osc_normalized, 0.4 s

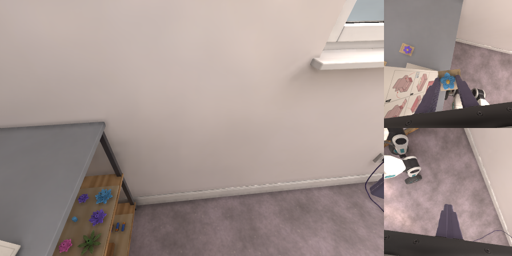R 341 -426 142, 0 0 -100, 86 -50 0, 0. L 317 387 292, 19 -9 -98, 38 -91 15, 41. Base. Camera 155 -4 499, 76 -3 -65, -4 -100 0

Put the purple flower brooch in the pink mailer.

[0.000, 0.000, 0.000, 0.000, 0.000, 0.000, 1.00, 0.000, 0.000, 0.000, 0.000, 0.000, 0.000, 0.38, 0.000, 0.000, 0.040]
